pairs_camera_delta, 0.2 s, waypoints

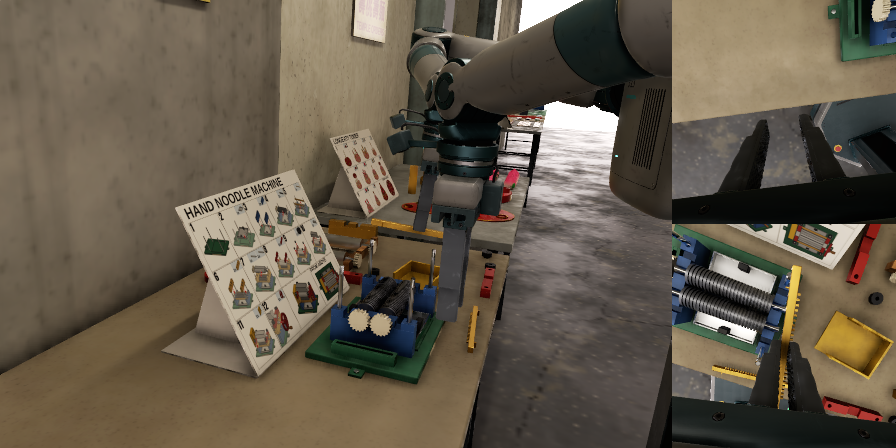R 169 -1 1092, -16 94 31, 16 -28 95, 9. L 144 99 683, -4 96 27, 35 -24 90, 38. Base. Camera 483, 5 -96 -27

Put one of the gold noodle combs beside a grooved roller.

R: position x=-5 y=-4 z=-38 rotation rx=+4.4 ry=-23.0 rz=-6.4 grip=-9 | L: position x=+0 y=+0 z=+0 rotation rx=+0.1 ry=+0.0 rz=+0.0 | base forward=+0 left=+0 turn_left=+0.0
